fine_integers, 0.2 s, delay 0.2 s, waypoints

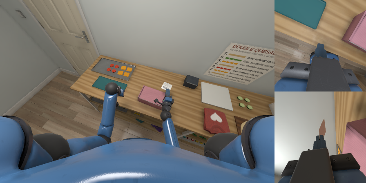R 519 -256 176, 97 -25 -4, -3 5 -100, 0. L 487 139 169, 37 -3 -93, -12 -99 -1, 0. Base. Head 0 57. Camera 100 0 815, 54 0 -84, 0 -100 0
51890,-25550,17628,-10722,14455,-13401,31,48682,13869,16931,30690,-1967,5927,0,0,0,0,-19,9964

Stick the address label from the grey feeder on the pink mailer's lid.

49424,-18798,16713,-11498,14573,-12577,0,48734,13809,16931,30687,-2226,5945,4,20,-13,-1,-116,9961
